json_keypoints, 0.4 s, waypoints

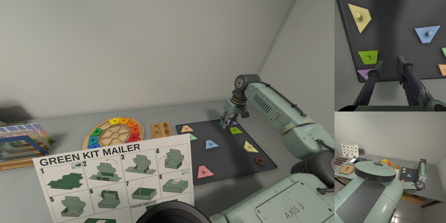R 738 -263 880, 0 1 -100, -24 97 1, 34. Base. Camera 240 11 1349, 76 10 -64, 12 -99 0
{"arm": {"points": [737.6, -264.2, 999.6, 744.0, -289.2, 879.4, 731.2, -237.3, 879.8]}, "base": [0.0, 0.0, 0.000]}

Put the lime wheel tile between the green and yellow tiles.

{"arm": {"points": [752.4, -325.9, 985.3, 765.2, -349.7, 865.4, 739.2, -302.9, 865.3]}, "base": [-0.1, 0.1, 0.000]}
